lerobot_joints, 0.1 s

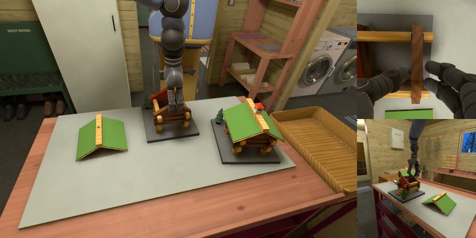R joints 105 23 -114 110 -67 6 162, 691 -22 171, 0 3 -100, 97 24 1, 25, tips 0 -24 177, 15 23 178, -15 23 178. Torso joints 817. Base. Camera 1296 -7 617, -76 1 -65, -2 100 5
{"j1.pos": 104.5, "j2.pos": 22.7, "j3.pos": -113.7, "j4.pos": 109.9, "j5.pos": -67.0, "j6.pos": 6.2, "j7.pos": 162.2, "grip.pos": 16, "thumb_x.pos": 0.0, "thumb_y.pos": -24.4, "thumb_z.pos": 176.8, "index_x.pos": 15.2, "index_y.pos": 22.8, "index_z.pos": 178.1, "middle_x.pos": -15.2, "middle_y.pos": 22.8, "middle_z.pos": 177.7, "t1.pos": 817.3, "forward.pos": 0.0, "left.pos": 0.0, "turn_left.pos": 0.0}

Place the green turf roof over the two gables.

{"j1.pos": 105.8, "j2.pos": 22.8, "j3.pos": -113.8, "j4.pos": 110.3, "j5.pos": -67.0, "j6.pos": 7.3, "j7.pos": 162.5, "grip.pos": 17, "thumb_x.pos": 0.0, "thumb_y.pos": -24.3, "thumb_z.pos": 176.8, "index_x.pos": 15.2, "index_y.pos": 23.1, "index_z.pos": 178.1, "middle_x.pos": -15.2, "middle_y.pos": 23.1, "middle_z.pos": 177.7, "t1.pos": 817.3, "forward.pos": 0.1, "left.pos": 0.0, "turn_left.pos": 0.0}
